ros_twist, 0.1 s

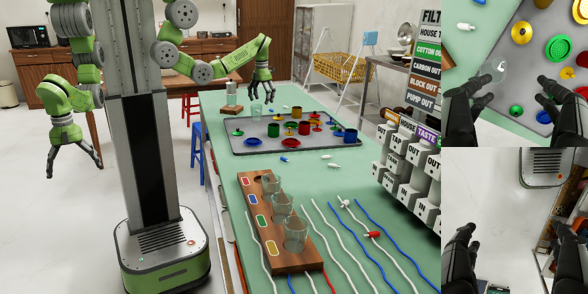R 357 -287 102, 0 0 -100, 0 100 0, 126, tips 18 -74 147, 18 74 147, -18 74 147, -18 -74 147. L 95 554 131, 1 1 -100, 95 30 1, 76, tips 19 46 147, 18 -46 146, -18 -46 146, -18 46 146. Base. Camera 1391 -197 579, -84 34 -42, 39 92 -4

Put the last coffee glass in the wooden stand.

right_twist: {linear: {x: 0.000, y: 0.000, z: 0.000}, angular: {x: 0.00, y: 0.00, z: 0.00}}
right_gripper: {position: 0.126}
right_thumb: {thumb_x: 0.000, thumb_y: 0.000, thumb_z: 0.000}
right_index: {index_x: 0.000, index_y: 0.000, index_z: 0.000}
right_middle: {middle_x: 0.000, middle_y: 0.000, middle_z: 0.000}
right_ring: {ring_x: 0.000, ring_y: 0.000, ring_z: 0.000}
left_twist: {linear: {x: -0.128, y: 0.008, z: -0.026}, angular: {x: -0.03, y: 0.00, z: 0.35}}
left_gripper: {position: 0.076}
left_thumb: {thumb_x: 0.000, thumb_y: 0.000, thumb_z: 0.000}
left_index: {index_x: 0.000, index_y: 0.000, index_z: 0.000}
left_middle: {middle_x: 0.000, middle_y: 0.000, middle_z: 0.000}
left_ring: {ring_x: 0.000, ring_y: 0.000, ring_z: 0.000}
cmd_vel: {linear: {x: 0.000, y: 0.000}, angular: {z: 0.00}}
